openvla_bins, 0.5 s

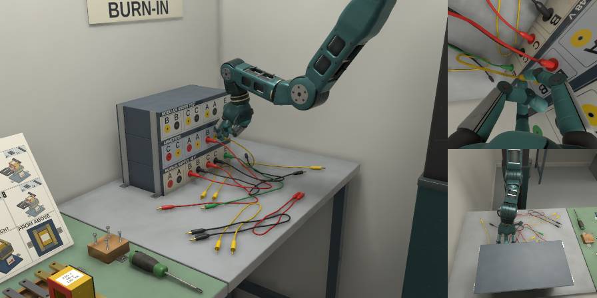R 6 -39 1496, -33 67 66, -74 -62 25, 19, tips 0 30 106, 10 6 150, -11 6 150. Base. Camera 1441, -1 -94 -34

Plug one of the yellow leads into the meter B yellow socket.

124 127 131 128 128 128 34 128 128 128 128 128 128 128 128 128 128 128 128
